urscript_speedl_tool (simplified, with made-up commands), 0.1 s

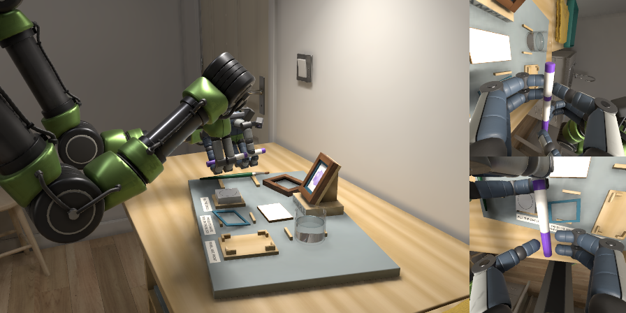R -47 312 915, -2 97 23, 41 22 -89, 20, tips 0 -19 130, 12 18 131, -12 18 130. L 34 302 938, 39 42 -82, 7 -90 -43, 6, tips 0 12 129, 12 -11 130, -12 -10 130. Base. Camera 1310, -1 30 95, 100 2 0

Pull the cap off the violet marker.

right: speedl(in_tool([0.000, 0.000, 0.000, 0.00, 0.00, 0.00]), a=5)
right: rq_move(214)
right: set_thumb([0.000, 0.000, 0.000])
right: set_index([0.000, 0.000, 0.000])
right: set_middle([0.000, 0.000, 0.000])
left: speedl(in_tool([-0.003, 0.002, -0.001, 0.00, 0.00, 0.00]), a=5)
left: rq_move(255)
left: set_thumb([0.000, 0.000, 0.000])
left: set_index([0.000, 0.000, 0.000])
left: set_middle([0.000, 0.000, 0.000])
set_base([0.000, 0.000, 0.00])
